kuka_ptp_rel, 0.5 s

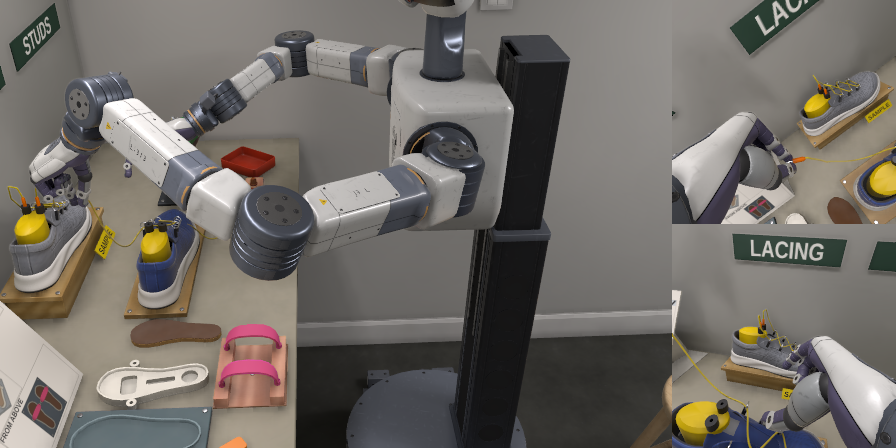R joints 85 45 -87 112 33 -49 103, 624 -54 197, 30 56 -77, 95 -12 29, 45, tips 15 3 125, 15 83 126, 6 43 75, -10 41 66, -22 39 60. L joints 98 40 -75 78 80 -77 34, 674 199 295, -5 -14 -99, -99 14 3, 0, tips 16 -37 125, 17 -51 125, 6 -44 68, -10 -41 60, -22 -40 54. Torso joints 628. Base. Camera 272 1180 870, -2 -84 -54, -100 3 -1

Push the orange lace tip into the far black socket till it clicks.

R: PTP_REL {A1 1.85, A2 -2.24, A3 -0.81, A4 0.24, A5 -0.32, A6 -0.52, A7 -4.49}
R: GRIP(18.3)
R: SET_thumb({thumb_x 0.0, thumb_y 16.6, thumb_z 0.2})
R: SET_index({index_x 0.1, index_y -15.9, index_z 0.1})
L: PTP_REL {A1 -6.75, A2 -1.93, A3 4.39, A4 -1.84, A5 5.66, A6 6.70, A7 6.98}
